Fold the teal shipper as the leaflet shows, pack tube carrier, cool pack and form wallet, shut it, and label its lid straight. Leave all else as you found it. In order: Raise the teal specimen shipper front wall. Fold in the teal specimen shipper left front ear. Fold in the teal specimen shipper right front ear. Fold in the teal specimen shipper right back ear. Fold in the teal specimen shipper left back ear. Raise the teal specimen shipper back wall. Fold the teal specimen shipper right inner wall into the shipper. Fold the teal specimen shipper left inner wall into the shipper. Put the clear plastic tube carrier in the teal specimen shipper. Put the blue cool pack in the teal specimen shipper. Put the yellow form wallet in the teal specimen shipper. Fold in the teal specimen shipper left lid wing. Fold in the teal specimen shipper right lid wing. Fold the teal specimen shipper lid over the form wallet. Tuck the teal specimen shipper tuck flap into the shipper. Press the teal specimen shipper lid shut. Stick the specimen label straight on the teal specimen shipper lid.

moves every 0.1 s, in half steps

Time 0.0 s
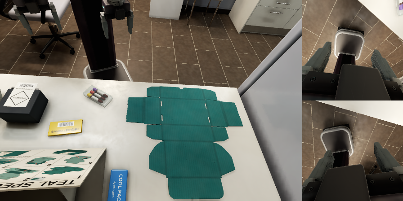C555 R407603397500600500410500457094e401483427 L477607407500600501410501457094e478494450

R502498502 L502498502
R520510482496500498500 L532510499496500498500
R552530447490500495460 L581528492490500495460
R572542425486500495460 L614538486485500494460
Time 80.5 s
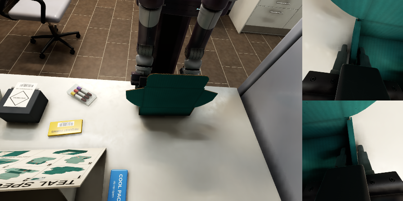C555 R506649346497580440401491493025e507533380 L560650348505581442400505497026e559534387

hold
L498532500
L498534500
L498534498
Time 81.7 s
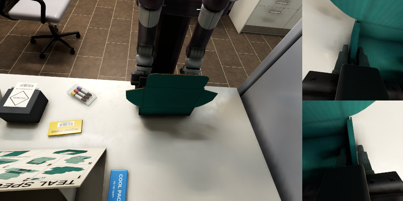C555 R506649346497580440401491493025e507533381 L559649348502580439400501497022e560533387

L506522503
L506526503
L506526503495498493500
L508524501493498491500
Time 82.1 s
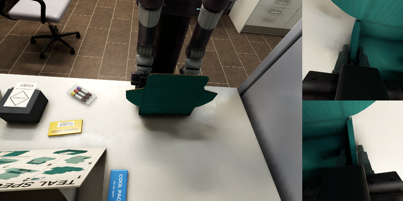C555 R506649346497580440401491493025e507533380 L560649348503580440400502497022e560534387

L508524501493496491500
L510522501491496489500
L510522501491498489500
L508522501491498489500
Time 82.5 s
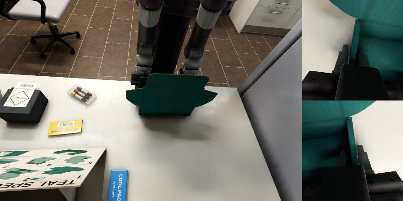C555 R506649346497580440401491493025e507533380 L560649348507580441400506497022e559534387

L508522501491498489500
L508522501491498489500
L510522501489496489500
L510522501489496489500
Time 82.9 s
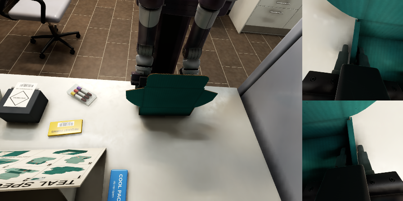C555 R506649346497580440401491493025e507533380 L561649348510580441401511498023e557534388

L510522501491498489500
L510522501491498489500
L510522501491496489500
hold
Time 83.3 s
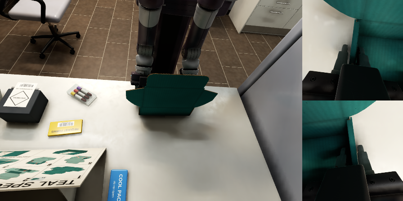C555 R506649346497580440401491493025e507533380 L561649348513580441401515499024e557534388

L508522501
hold
L508520501490494495500
L504512500489494507500
L498504500490496519477
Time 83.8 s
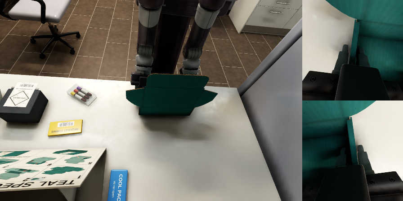C555 R506649346497580440401491493025e507533380 L561649348510580441401511498022e557534388

L500504500490496515500
hold
L504506500
hold
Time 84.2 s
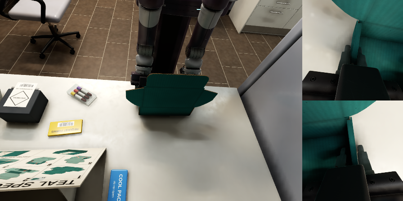C555 R506649346497580440401491493025e507533381 L560649348504580440400502496013e559533387

hold
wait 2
L504514500
L504522500
L504526500
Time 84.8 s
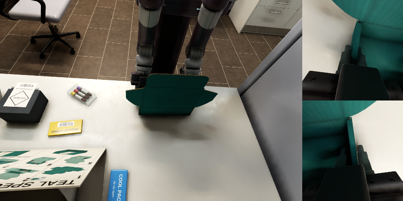C555 R506649346497580440401491493025e507533380 L560649348504580440400502496013e559533387

L506532501
L506536501
L506536501
R500502498500500500500 L500502498500500500500
